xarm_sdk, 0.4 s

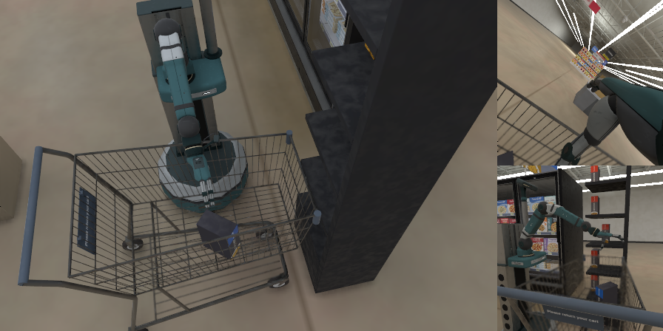R 769 39 1056, 39 1 -92, 92 3 39, 96, tips 15 -36 106, 22 129 107, 4 131 108. Camera 1494 83 2229, -57 8 -82, 20 98 -5
arm.set_servo_cartesian([768.5, 38.8, 1055.6, 157.2, -0.1, 91.9])
arm.set_gripper_position(850)
arm.move_thumb(15.0, -36.2, 106.2)
arm.move_index(21.5, 129.4, 107.3)
arm.move_middle(4.3, 130.5, 107.9)

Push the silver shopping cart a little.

arm.set_servo_cartesian([763.0, 39.0, 1060.6, 157.3, -0.1, 92.0])
arm.move_thumb(14.9, -36.0, 106.3)
arm.move_index(21.4, 129.3, 107.4)
arm.move_middle(4.3, 130.6, 107.9)
